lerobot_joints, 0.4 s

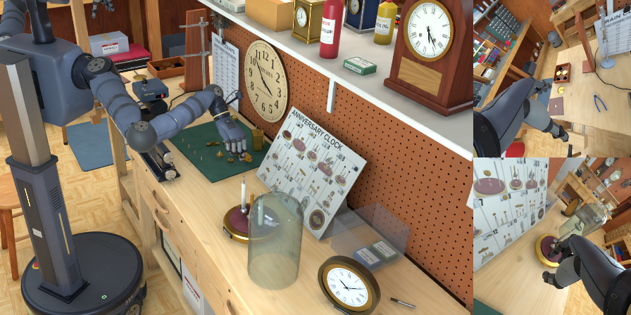R joints 114 126 -109 114 38 -104 97, 181 -684 178, -1 -4 -100, -40 -92 4, 20, tips 15 22 124, 16 71 125, 6 43 74, -10 40 66, -22 39 59. L joints 109 43 -72 102 78 -98 56, 541 175 456, 0 0 -100, -100 0 0, 96, tips 15 12 123, 21 -106 124, 4 -106 125, -13 -107 122, -28 -104 102. Torso joints 718. Base. Camera -1114 -1381 1111, 74 40 -54, 48 -88 0
{"right_j1.pos": 114.5, "right_j2.pos": 125.8, "right_j3.pos": -109.4, "right_j4.pos": 114.3, "right_j5.pos": 38.3, "right_j6.pos": -103.6, "right_j7.pos": 96.8, "right_grip.pos": 20, "right_thumb_x.pos": 14.9, "right_thumb_y.pos": 22.4, "right_thumb_z.pos": 124.1, "right_index_x.pos": 15.6, "right_index_y.pos": 70.8, "right_index_z.pos": 125.2, "right_middle_x.pos": 6.1, "right_middle_y.pos": 43.1, "right_middle_z.pos": 73.9, "right_ring_x.pos": -9.8, "right_ring_y.pos": 40.2, "right_ring_z.pos": 65.8, "right_little_x.pos": -21.6, "right_little_y.pos": 39.3, "right_little_z.pos": 59.1, "left_j1.pos": 108.7, "left_j2.pos": 42.7, "left_j3.pos": -71.6, "left_j4.pos": 101.7, "left_j5.pos": 78.0, "left_j6.pos": -98.2, "left_j7.pos": 56.1, "left_grip.pos": 100, "left_thumb_x.pos": 15.1, "left_thumb_y.pos": 12.0, "left_thumb_z.pos": 123.1, "left_index_x.pos": 21.1, "left_index_y.pos": -105.7, "left_index_z.pos": 124.2, "left_middle_x.pos": 4.0, "left_middle_y.pos": -106.2, "left_middle_z.pos": 125.3, "left_ring_x.pos": -12.5, "left_ring_y.pos": -106.9, "left_ring_z.pos": 121.5, "left_little_x.pos": -28.1, "left_little_y.pos": -104.4, "left_little_z.pos": 102.2, "t1.pos": 717.8, "forward.pos": 0.0, "left.pos": 0.0, "turn_left.pos": 0.0}

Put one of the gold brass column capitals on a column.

{"right_j1.pos": 103.3, "right_j2.pos": 109.8, "right_j3.pos": -112.1, "right_j4.pos": 117.9, "right_j5.pos": 49.6, "right_j6.pos": -105.6, "right_j7.pos": 122.3, "right_grip.pos": 21, "right_thumb_x.pos": 15.0, "right_thumb_y.pos": 21.5, "right_thumb_z.pos": 124.0, "right_index_x.pos": 15.5, "right_index_y.pos": 70.6, "right_index_z.pos": 125.0, "right_middle_x.pos": 6.1, "right_middle_y.pos": 43.3, "right_middle_z.pos": 74.0, "right_ring_x.pos": -9.9, "right_ring_y.pos": 40.7, "right_ring_z.pos": 65.6, "right_little_x.pos": -21.4, "right_little_y.pos": 39.3, "right_little_z.pos": 59.1, "left_j1.pos": 108.7, "left_j2.pos": 42.7, "left_j3.pos": -71.6, "left_j4.pos": 101.7, "left_j5.pos": 78.0, "left_j6.pos": -98.1, "left_j7.pos": 56.1, "left_grip.pos": 100, "left_thumb_x.pos": 15.1, "left_thumb_y.pos": 12.0, "left_thumb_z.pos": 123.1, "left_index_x.pos": 21.1, "left_index_y.pos": -105.6, "left_index_z.pos": 124.2, "left_middle_x.pos": 4.0, "left_middle_y.pos": -106.2, "left_middle_z.pos": 125.3, "left_ring_x.pos": -12.5, "left_ring_y.pos": -106.9, "left_ring_z.pos": 121.5, "left_little_x.pos": -28.1, "left_little_y.pos": -104.4, "left_little_z.pos": 102.2, "t1.pos": 718.4, "forward.pos": 0.0, "left.pos": 0.0, "turn_left.pos": 0.0}
